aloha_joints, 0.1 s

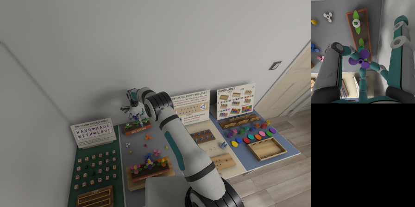R joints -26 67 60 0 53 71, 678 306 167, 0 0 -100, 71 -71 0, 34, tips 0 -25 133, 102 -33 138, 15 20 133, -15 20 133, -100 -32 140. Torso joints 824. Base. Camera 24 185 1009, 69 -4 -73, -5 -100 0
[-0.458, 1.171, 1.040, 0.002, 0.933, 1.241, 0.22, 0.000, -0.025, 0.133, 0.102, -0.033, 0.138, 0.015, 0.020, 0.133, -0.015, 0.020, 0.133, -0.100, -0.032, 0.140, 0.824, 0.000, 0.000, 0.000]

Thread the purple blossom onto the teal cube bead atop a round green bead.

[-0.458, 1.180, 1.037, 0.002, 0.926, 1.241, 0.12, 0.000, -0.022, 0.131, 0.102, -0.033, 0.138, 0.012, 0.017, 0.131, -0.013, 0.018, 0.132, -0.104, -0.034, 0.136, 0.824, 0.000, 0.000, 0.000]
